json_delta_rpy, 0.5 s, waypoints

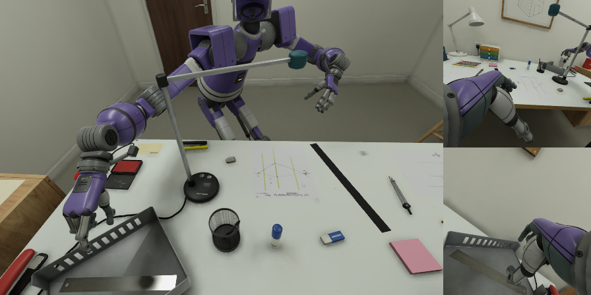R 452 -797 171, 31 -23 -92, 72 -58 39, 42, tips 16 8 117, 15 88 121, 7 43 74, -10 40 66. L 405 92 125, -30 -65 -70, -83 54 -14, 96, tips 15 12 123, 21 -106 124, 4 -106 125, -13 -107 122. Camera 817 -687 602, -62 42 -66, 61 78 -8

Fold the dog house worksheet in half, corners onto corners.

{"right": {"position": {"x": -81.3, "y": 80.3, "z": -28.9}, "rotation": {"roll": 12.0, "pitch": 3.5, "yaw": 2.7}, "grip": 0.65, "thumb": {"thumb_x": -0.6, "thumb_y": -14.2, "thumb_z": 7.1}, "index": {"index_x": 0.1, "index_y": 10.7, "index_z": 4.5}, "middle": {"middle_x": 0.0, "middle_y": 0.3, "middle_z": -0.2}, "ring": {"ring_x": 0.0, "ring_y": 0.0, "ring_z": -0.8}}, "left": {"position": {"x": 0.2, "y": -0.2, "z": 0.4}}}
